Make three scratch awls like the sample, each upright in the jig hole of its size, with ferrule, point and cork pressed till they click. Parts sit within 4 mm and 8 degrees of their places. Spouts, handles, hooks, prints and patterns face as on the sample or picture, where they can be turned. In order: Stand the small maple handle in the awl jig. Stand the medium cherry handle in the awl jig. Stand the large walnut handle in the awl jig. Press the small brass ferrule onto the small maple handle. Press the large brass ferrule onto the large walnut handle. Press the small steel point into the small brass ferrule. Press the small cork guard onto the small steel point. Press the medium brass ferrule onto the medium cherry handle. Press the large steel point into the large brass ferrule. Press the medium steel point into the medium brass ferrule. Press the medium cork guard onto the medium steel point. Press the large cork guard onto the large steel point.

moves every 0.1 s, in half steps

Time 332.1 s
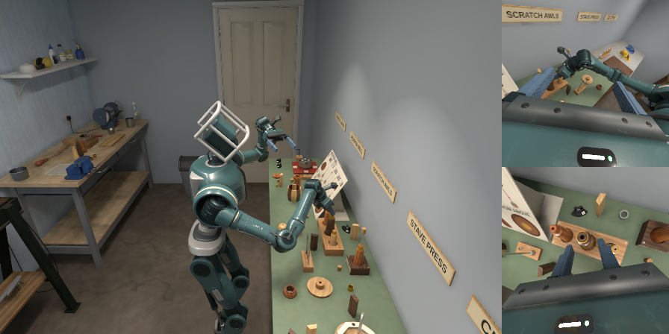C527 R591722564550584524544499410045e527709494 L539651598550536421419487443110e508695682

R459460429498512502500
R442474425498512502500
R430488426500512502500
R423498430500514502500e468502423
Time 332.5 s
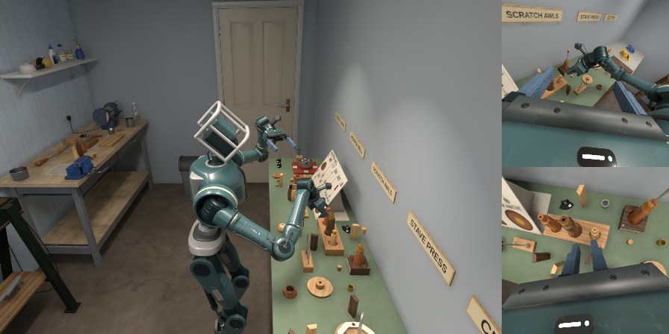C527 R579715549551584519536499407019e523709481 L538651597550536421419487443110e508695682

R419508431498514502500e464490417
R417516435498512502500e458488419
R419530437500512504500e447504428
R424542442500514504500e441518435
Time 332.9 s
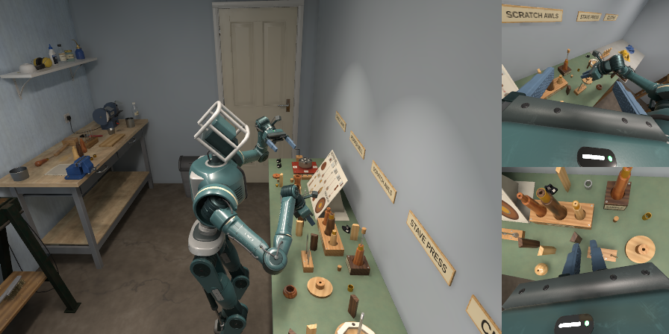C527 R562718534552584514527499404019e514709464 L538651597550535421419487443110e508695682

R438554449500512502500
R455562460500510502500
R476570472500510502500
R493574481498510502500
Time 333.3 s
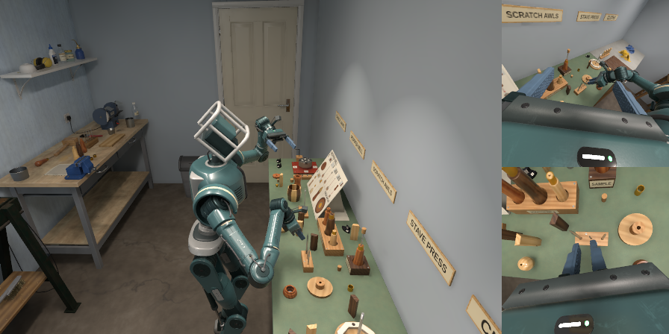C527 R552731525552585509518500402019e501713454 L538651597550536421419487443110e508695682

R507566490498510502500
R512552497500508502500
R508530501
R502510500
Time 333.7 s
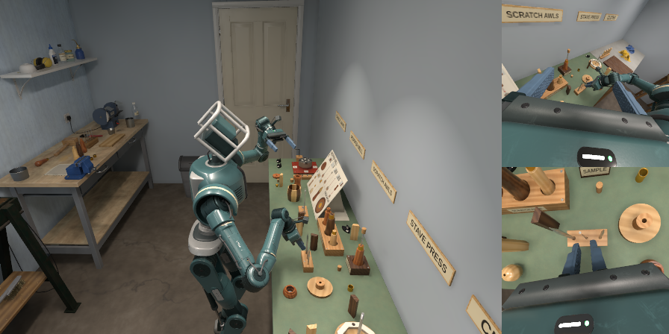C527 R553743524552585506513499401019e497717454 L539651597550536421419487443110e508695682

hold
hold
R506510502498500498500
R510522505496500496500
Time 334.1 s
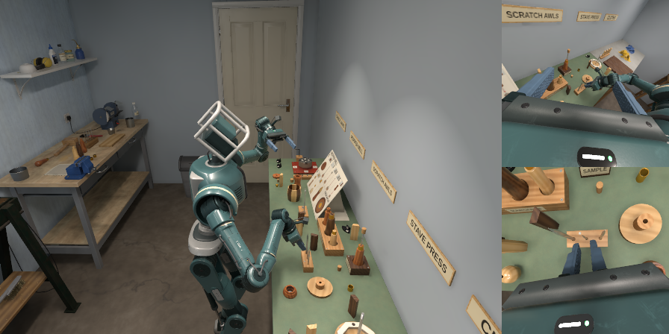C527 R554744524552585506513499401019e497718455 L538651597550536421419487443110e508695682

R516532503498500496500
R520536502
R522536502
R522534504
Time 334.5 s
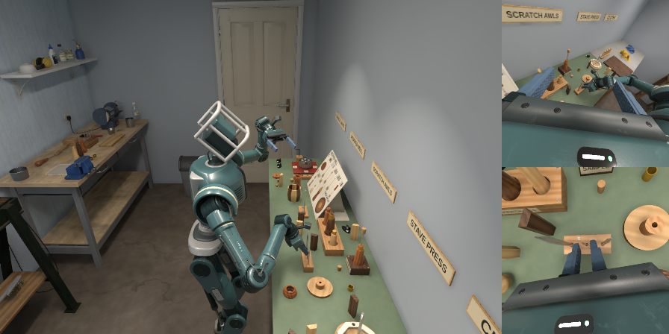C527 R559752525554584505513497401019e496720456 L538651597550536421419487443110e508695682

R518528503
R514522501
R508514501
hold
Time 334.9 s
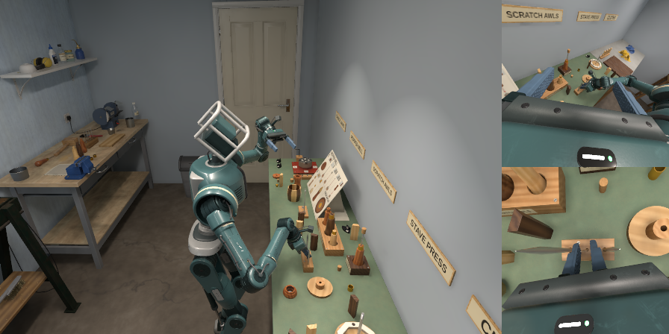C527 R561756525554584505513497401019e496722457 L538651597550536421419487443110e508695682

hold
R500498500500500500481
hold
hold
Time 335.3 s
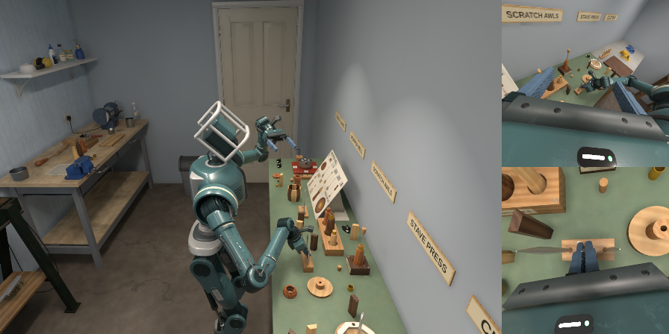C527 R561756525554584505513497401004e496722457 L538651597550536421419487443110e508695682

hold
hold
hold
R498482500
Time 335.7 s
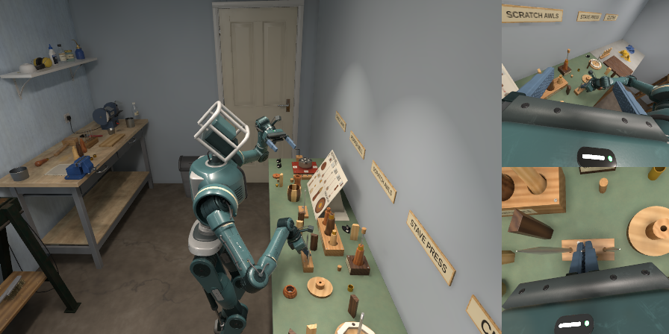C527 R561755525554584505513497401003e496722457 L538651597550536421419487443110e508695682

R498462500
R498450500
R498446502500498500500
R496428504500496500500
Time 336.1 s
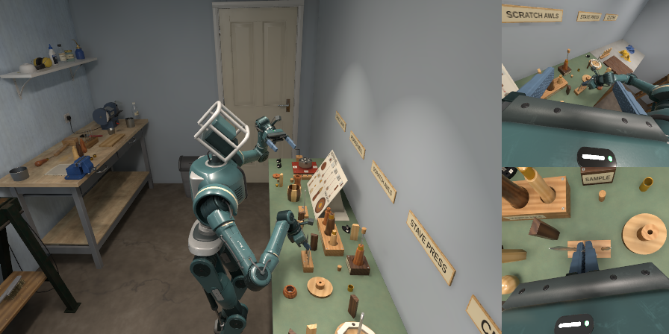C527 R560744526554584505514498401003e499719457 L538651597550536421419487443110e508695682

R494410504500496500500
R492400505500494500500
R487400507500494502500e542454505
R485400509500494502500e546432500
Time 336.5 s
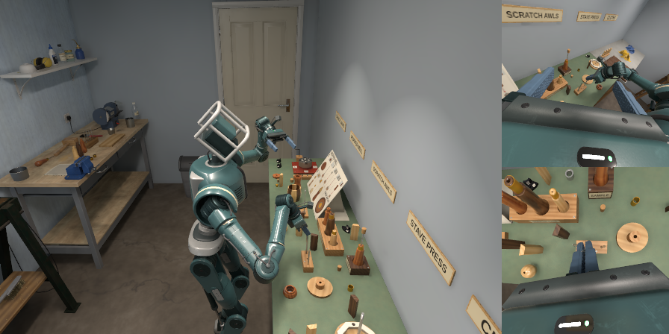C527 R558722527553584508518498402003e507711458 L538651597550536421419487443110e508695682

R485406513500494502500e544414495
R494428520500494502500e538422501
R510452527e533442511
R533484535502496500500
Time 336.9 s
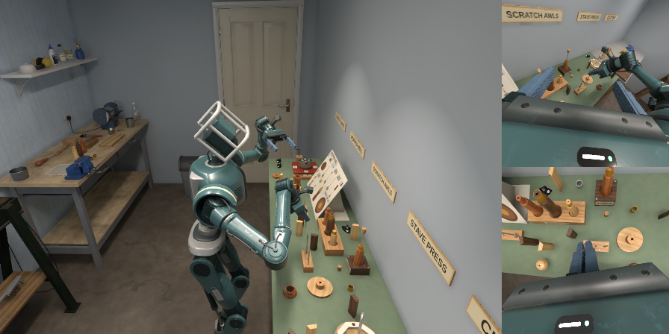C527 R558708532552585509521498402003e516695459 L538651597550536421419487443110e508695682

R555508540
R575526544502496500500
R585534545500494500500
R587540541500494500500
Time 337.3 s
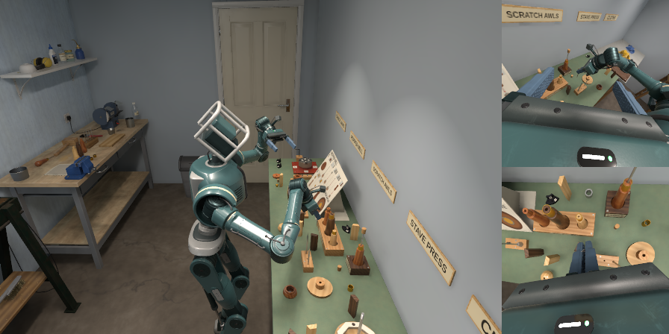C527 R574714541551585511525498403003e522696468 L538651597550536421419487443110e508695682

R587540537502494498500
R588540535502494498500
R584540533500494498500
R566534525500496498500
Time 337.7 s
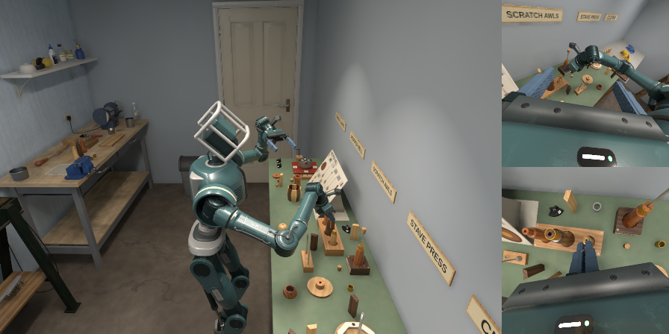C527 R593723548550585514529499404003e527698478 L539651597550536421419487443110e508695682

R545528516500496498500
R523518508
hold
hold
hold
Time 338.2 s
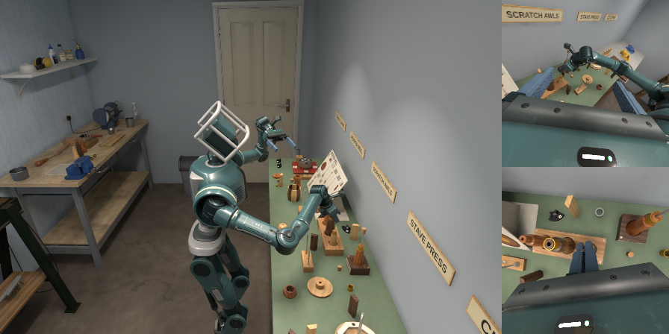C527 R597726550551585515530498405003e528698482 L538651597550536421419487443110e508695682

R500506498
R500512500
R498516500500500502500
R498518500
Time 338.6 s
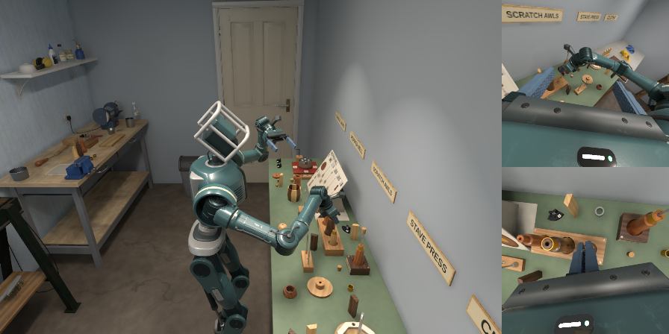C527 R597728550550585515530499405003e528699482 L538651597550536421419487443110e508695682

R500524500
R500524498
R500516500
hold
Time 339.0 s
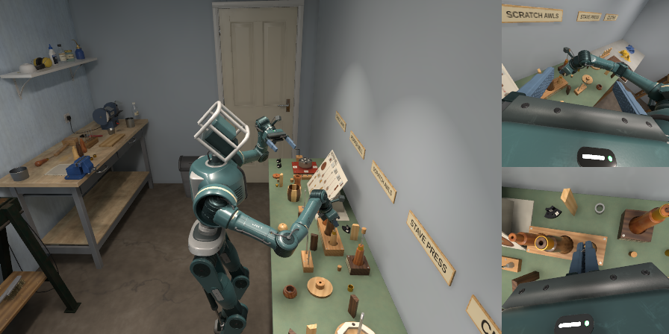C527 R597732549550585515530499405003e527701482 L539651597550536421419487443110e508695682

R500500500
hold
R500502500
R500514500
R500528500
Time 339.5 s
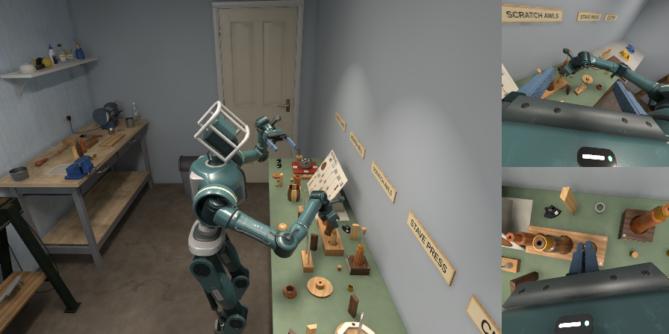C527 R597734550550585515530499405003e527702482 L538651597550536421419487443110e508695682

R500532500
R500528500500500502500
R498532498
R500538498498500506500
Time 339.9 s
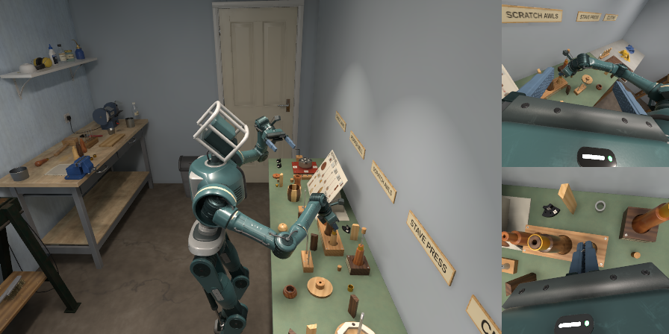C527 R597736550550585515530499405003e526703482 L538651597550535421419487443110e508695682

R500542498
R500544498
hold
R500542498
R500530498500500504500
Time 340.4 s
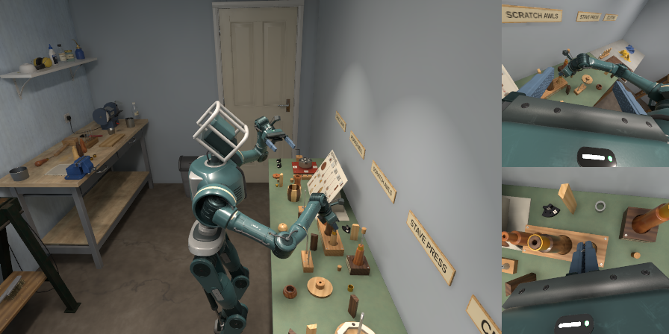C527 R597736550550585515530499405003e526703482 L538651597550535421419487443110e508695682

R500516498
R500502498500500502500
R500488500
R500486500
